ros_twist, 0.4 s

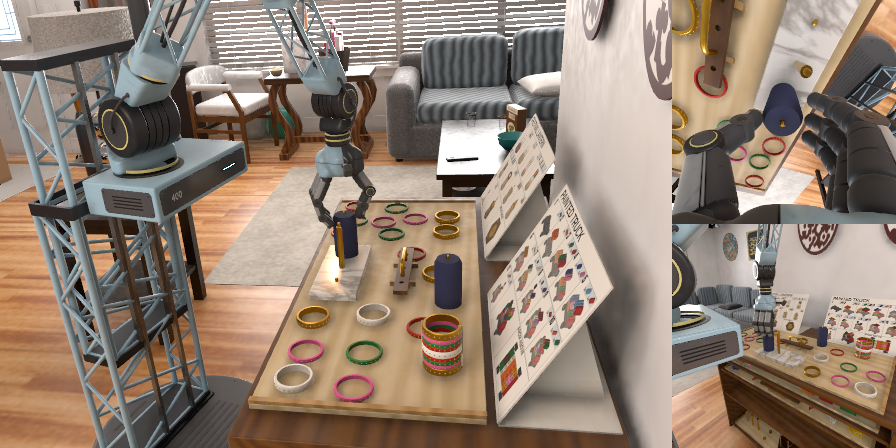R 446 213 147, 0 0 -100, -83 -55 0, 57, tips 0 -41 176, 30 38 178, 0 39 178, -30 39 178. Base. Camera 1045 -1046 723, -41 82 -40, 91 41 -7

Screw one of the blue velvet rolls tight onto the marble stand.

twist: {linear: {x: 0.000, y: 0.002, z: -0.016}, angular: {x: 0.00, y: 0.00, z: 0.02}}
gripper: {position: 0.052}
thumb: {thumb_x: 0.000, thumb_y: -0.002, thumb_z: 0.000}
index: {index_x: 0.000, index_y: -0.020, index_z: 0.000}
middle: {middle_x: 0.000, middle_y: -0.001, middle_z: -0.002}
ring: {ring_x: 0.000, ring_y: -0.016, ring_z: 0.000}
cmd_vel: {linear: {x: 0.000, y: 0.000}, angular: {z: 0.000}}
